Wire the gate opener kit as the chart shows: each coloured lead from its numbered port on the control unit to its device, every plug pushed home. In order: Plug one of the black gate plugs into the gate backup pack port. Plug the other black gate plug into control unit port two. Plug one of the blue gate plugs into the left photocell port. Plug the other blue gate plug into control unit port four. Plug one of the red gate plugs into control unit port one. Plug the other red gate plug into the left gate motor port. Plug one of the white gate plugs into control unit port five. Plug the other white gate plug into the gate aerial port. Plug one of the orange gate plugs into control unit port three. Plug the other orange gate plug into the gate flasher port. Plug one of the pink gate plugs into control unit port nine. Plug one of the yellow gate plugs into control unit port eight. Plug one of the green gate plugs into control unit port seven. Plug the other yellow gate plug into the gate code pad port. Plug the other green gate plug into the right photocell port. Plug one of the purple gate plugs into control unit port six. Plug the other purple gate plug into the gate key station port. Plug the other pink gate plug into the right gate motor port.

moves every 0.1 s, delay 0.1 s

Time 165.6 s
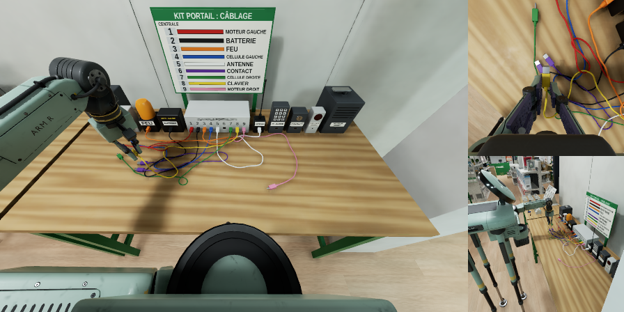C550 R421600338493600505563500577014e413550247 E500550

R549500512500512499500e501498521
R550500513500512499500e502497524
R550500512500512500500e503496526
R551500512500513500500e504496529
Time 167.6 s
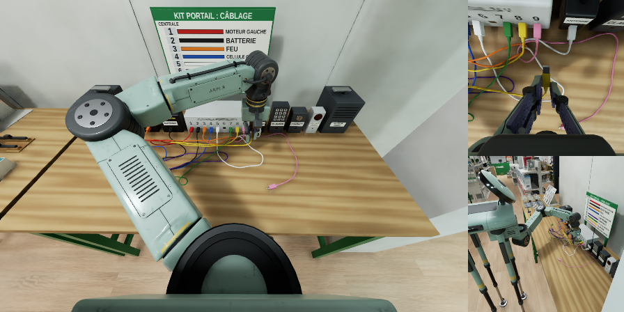C550 R517605361500600509600500500014e439551311 E500550

hold
R500500500
hold
hold
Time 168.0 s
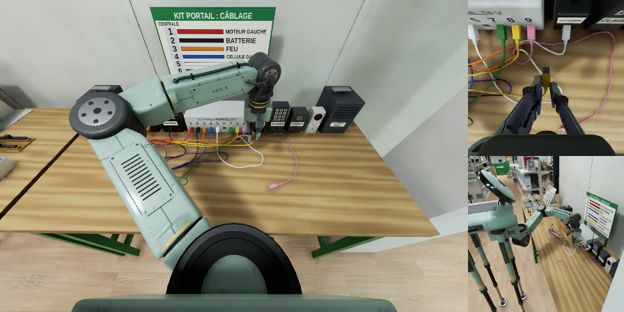C550 R518606361500600509600500499014e439552311 E500550

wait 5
R509502503
R519504506
R528507509
R533508511
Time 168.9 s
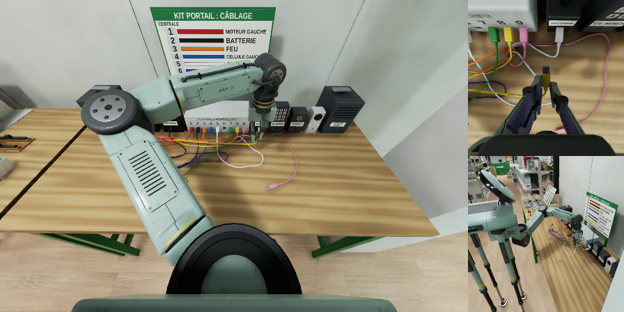C550 R525607364500600509600500499014e445552316 E500550

R536508511e529501521
R536508512e530500519
R535510514e531503519
R532511515e529506517
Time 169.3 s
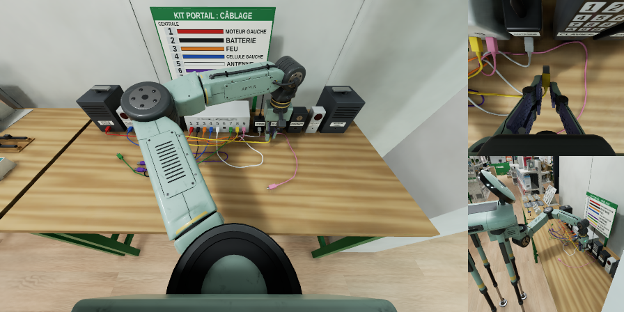C550 R541612370499600508600501499014e458553325 E500550

R525511515
R517511514
R509508511
R505505507
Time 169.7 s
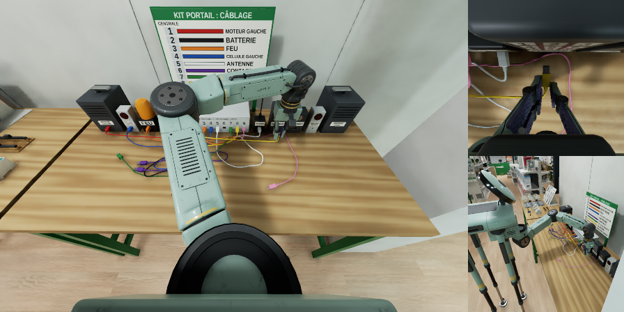C550 R548615375500600509600500499014e467556330 E500550

R502502503
hold
hold
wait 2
R500500504
